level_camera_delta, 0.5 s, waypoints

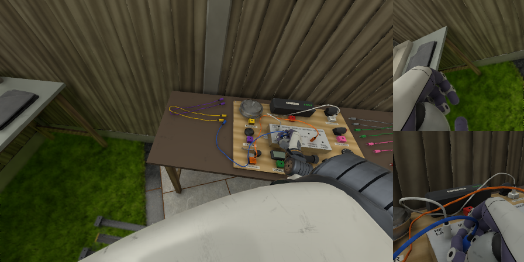R 400 610 408, -21 65 73, 75 -37 54, 0, tips 23 45 105, 19 53 107, 6 45 62, -10 43 56, -22 42 51. L -563 338 66, 0 100 0, 37 0 -93, 10, tips 17 -29 107, 18 -65 108, 6 -43 74, -10 -40 66, -21 -40 59. Base. Head -22 55. Camera 1474, 0 82 57, 100 0 0

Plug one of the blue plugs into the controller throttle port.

R500500500500500500506t495487500i498510500m500499512r500498506l500498506 L500500500500500500501t500500500i499500500m500500500r500500500l500500500 B500500500
